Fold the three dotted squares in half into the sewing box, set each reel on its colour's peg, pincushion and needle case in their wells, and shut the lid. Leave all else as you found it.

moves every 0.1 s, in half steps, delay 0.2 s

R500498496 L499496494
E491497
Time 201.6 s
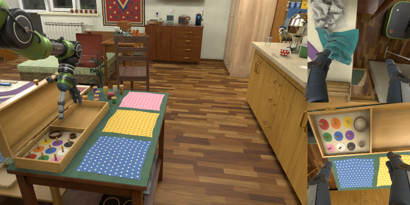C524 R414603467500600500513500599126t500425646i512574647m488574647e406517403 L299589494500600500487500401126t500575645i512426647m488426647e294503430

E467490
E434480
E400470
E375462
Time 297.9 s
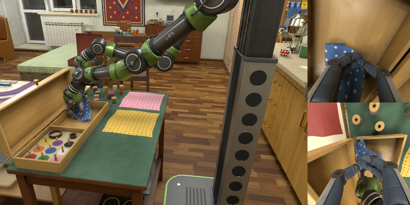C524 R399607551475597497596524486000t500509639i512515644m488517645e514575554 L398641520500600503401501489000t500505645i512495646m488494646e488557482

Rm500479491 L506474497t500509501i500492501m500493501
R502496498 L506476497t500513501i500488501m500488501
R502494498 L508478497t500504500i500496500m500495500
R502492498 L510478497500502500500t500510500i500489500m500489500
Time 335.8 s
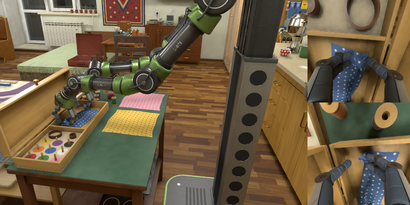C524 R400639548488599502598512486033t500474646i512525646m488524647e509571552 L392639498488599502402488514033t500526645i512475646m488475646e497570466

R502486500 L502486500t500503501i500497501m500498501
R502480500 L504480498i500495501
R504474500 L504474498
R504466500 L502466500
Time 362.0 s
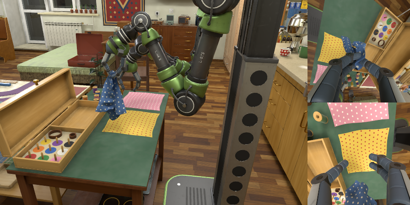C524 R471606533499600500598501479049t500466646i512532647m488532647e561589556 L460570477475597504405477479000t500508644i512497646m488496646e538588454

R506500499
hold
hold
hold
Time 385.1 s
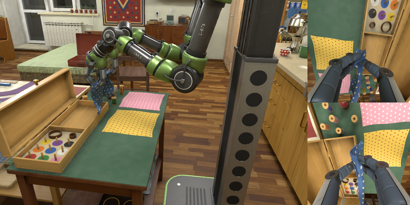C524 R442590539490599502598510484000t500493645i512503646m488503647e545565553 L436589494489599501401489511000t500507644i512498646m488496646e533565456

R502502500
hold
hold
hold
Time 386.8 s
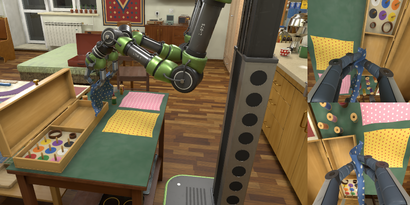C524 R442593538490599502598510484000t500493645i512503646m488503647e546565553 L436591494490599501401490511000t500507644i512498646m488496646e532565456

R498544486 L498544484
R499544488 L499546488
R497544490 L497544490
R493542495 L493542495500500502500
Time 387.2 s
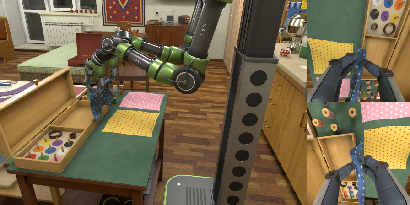C524 R441601536490599502598510484000t500493645i512503646m488503647e546565553 L435599491490600501401490511000t500507644i512498646m488496646e535565455

R488540500 L486540498
R478538503500500502500 L478538501
R468538506 L468538504500500504500
R460538505500500504500 L461536507
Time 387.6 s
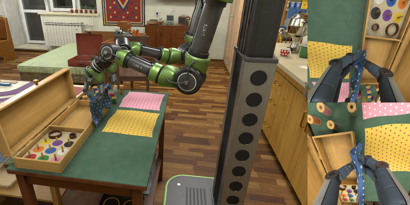C524 R439609535490599502598510484000t500493645i512503646m488503647e545565552 L432606491490599501401490511000t500507644i512498646m488496646e534565454

R454536506 L457536507500500504500
R453534508501500506500 L452532506500500504500
R451528508 L452530506501500506500
R453526508501500506500 L452526506501500506500
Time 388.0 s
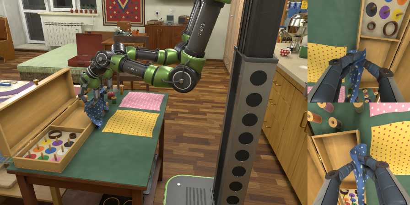C524 R431615536488599502598512484000t500493645i512503646m488503647e540563551 L425612492488599502401488511000t500507644i512498646m488496646e529564456

R452522506501500506500 L452524506501500506500
R450520506501500506500 L448520506501500506500
R446518507501500506500 L446518507501500506500
R445516509501500508500 L444516507501500508500
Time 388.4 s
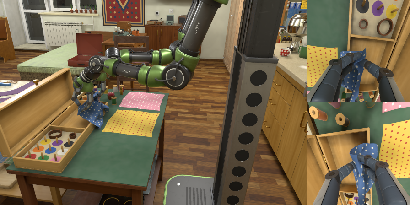C524 R423620537485599502598515484000t500493645i512503646m488503647e533561551 L416617493485599502402485511000t500507644i512498646m488496646e523562458

R445516509501500508500 L444516507501500508500
R449514508501500508500 L448514506501500508500
R450512506501500508500 L450512506501500508500
R454512506 L454510506501500508500
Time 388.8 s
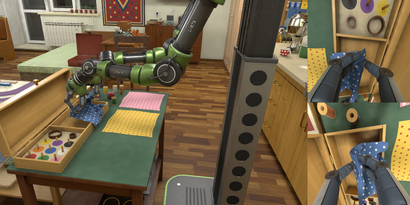C524 R413623539481598503597519484000t500493645i512503646m488503647e525558550 L406620494481598502402481511000t500507644i512498646m488496646e515559461

R456512505501500508500 L456512505501500508500
R457512507 L456512505501500508500
R457510507501500508500 L456510505501500508500
R457508507501500508500 L458510505501500508500
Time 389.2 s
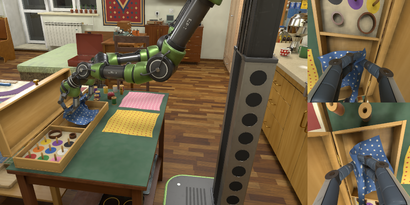C524 R406625540478598503596522484000t500493645i512503646m488503647e519555549 L399622495478597503403478511000t500507644i512498646m488496646e510556462

R460508505501500508500 L460508505
R464508504501500508500 L464508504501500506500
R468506504 L466506504501500506500
R474504503501500506500 L474506503501500506500
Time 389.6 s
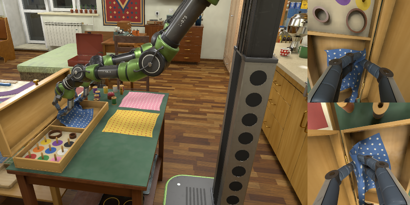C524 R397627541474596504595526484000t500493645i512503646m488503647e509549548 L391624496474597503404474510000t500507644i512498646m488496646e501551465

R480502504 L480502502501502506500
R490502503500498504500 L490500501
hold
hold
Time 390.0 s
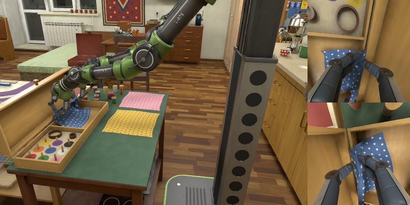C524 R393628541471596504594529484000t500493645i512503646m488503647e504544548 L386626497471596504405471511000t500507644i512498646m488496646e497548466

hold
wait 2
R504496501
R506494501
hold
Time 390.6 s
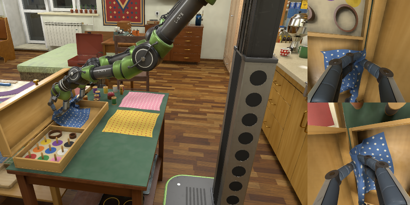C524 R393629541471596504594529485000t500493645i512503646m488503647e504544548 L386626497471596504405471511000t500507644i512498646m488496646e497547466

hold
hold
hold
R508488501500502498500 L506488499500498498500
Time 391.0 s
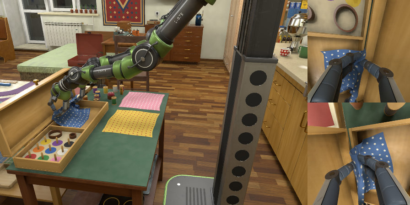C524 R393628541471596504594529485000t500493645i512503646m488503647e505545548 L386626497471596504405471511000t500507644i512498646m488496646e497547466

R514478500 L512476499
R520466500499500494500 L520462500500500496500
R526458499499500494500 L528454499499500494500
R530454500499500492500 L532446498499500492500
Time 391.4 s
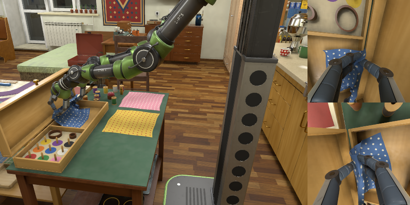C524 R394626541472596504595528484000t500493645i512503646m488503647e508547548 L388623497472596503405472510000t500507644i512498646m488496646e499549466

R534452500499500492500 L534446498499500490500
R536452498499498490500 L536446498499500490500
R538456497499498490500 L538450497499500490500
R544458495499500492500 L542452495499500492500
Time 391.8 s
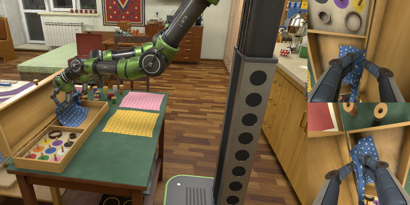C524 R399619541476597504596524484000t500493645i512503646m488503647e512551549 L392615497476597503404476511000t500507644i512498646m488496646e503552464

R548460494499500492500 L548454494499500492500
R556460493499500492500 L555452491499500492500
R562460492499500490500 L561454490499500492500
R565464492499500490500 L565456490499500490500
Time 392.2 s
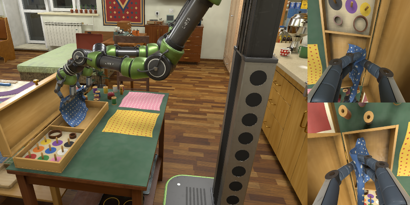C524 R407611540481598503597519484000t500493645i512503646m488503647e520556550 L401606496481598502402481511000t500507644i512498646m488496646e510556463

R568468494499500490500 L565462492
R562474494 L562470492499500492500
R556482493499500494500 L558478493499500492500
R550490494499500494500 L550486494
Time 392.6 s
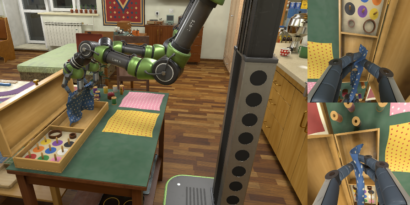C524 R417606539486599502598515484000t500493645i512503646m488503647e526558550 L410600494485599502402485511000t500507644i512498646m488496646e515559461

R546498494 L546496494
R542502495500500496500 L540502495500500496500
R538504497 L537506493
R530506498 L530506494
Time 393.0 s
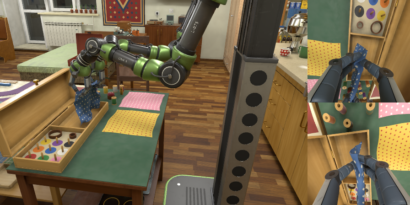C524 R426605538488599501598512484000t500493645i512503646m488503647e534562551 L419599493488599502401488511000t500507644i512498646m488496646e522562459

R522510499 L524510497
R512516499 L510514499
R502522500 L502524500
R494532501 L494532499
